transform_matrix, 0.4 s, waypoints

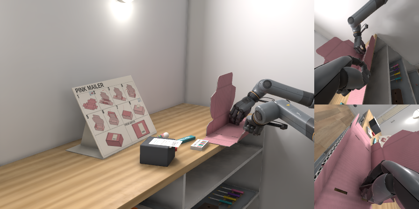R 600 -186 871, 37 -5 -93, 32 94 8, 0, tips 16 39 123, 24 53 124, 6 53 125, -13 54 122. L 429 130 898, 35 -16 -92, -40 87 -30, 0, tips 35 -77 95, 30 -110 121, 6 -40 65, -13 -37 59. Base. Camera -73 1748 1406, 50 -84 -22, -86 -52 2
right matrix: -0.873 0.323 0.365 0.600 0.330 0.943 -0.045 -0.186 -0.359 0.081 -0.930 0.871; gripper: 0.000; thumb: 0.016 0.039 0.123; index: 0.024 0.053 0.124; middle: 0.006 0.053 0.125; ring: -0.013 0.054 0.122
left matrix: -0.849 -0.396 0.350 0.429 -0.471 0.867 -0.161 0.130 -0.240 -0.302 -0.923 0.898; gripper: 0.000; thumb: 0.035 -0.077 0.095; index: 0.030 -0.110 0.121; middle: 0.006 -0.040 0.065; ring: -0.013 -0.037 0.059
base: 0.000 0.000 0.000

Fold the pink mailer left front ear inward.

right matrix: -0.877 0.327 0.352 0.603 0.333 0.942 -0.047 -0.189 -0.347 0.077 -0.935 0.860; thumb: 0.019 0.058 0.116; index: 0.023 0.046 0.121; middle: 0.006 0.046 0.122; ring: -0.013 0.050 0.120
left matrix: -0.886 -0.370 0.279 0.469 -0.429 0.883 -0.192 0.131 -0.176 -0.290 -0.941 0.862; thumb: 0.035 -0.077 0.094; index: 0.029 -0.110 0.121
